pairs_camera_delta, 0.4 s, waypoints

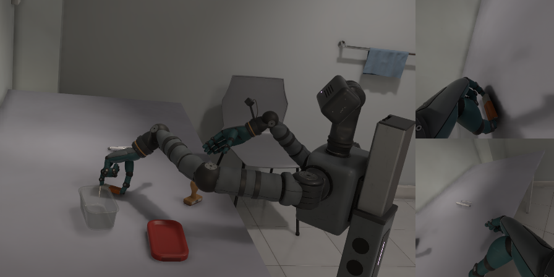R 28 37 2001, -65 65 -39, -58 -10 81, 96, tips 15 -12 123, 21 106 124, 4 106 125, -13 107 122, -28 104 102. L -296 146 1724, -29 95 -8, 93 26 -27, 39, tips 15 -8 124, 15 -80 125, 6 -44 67, -9 -40 59, -21 -39 54. Camera 1535, 15 -93 -34

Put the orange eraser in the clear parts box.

R: position x=+1 y=+0 z=+0 rotation rx=+0.0 ry=+0.0 rz=+0.1 | L: position x=+6 y=-41 z=-42 rotation rx=-0.4 ry=+6.9 rz=+2.2 grip=-15 thumb thumb_x=-1 thumb_y=-13 thumb_z=-1 index index_x=+1 index_y=+11 index_z=-1 middle middle_x=+0 middle_y=-1 middle_z=-4 ring ring_x=-1 ring_y=-2 ring_z=-3 little little_x=+0 little_y=-1 little_z=-3
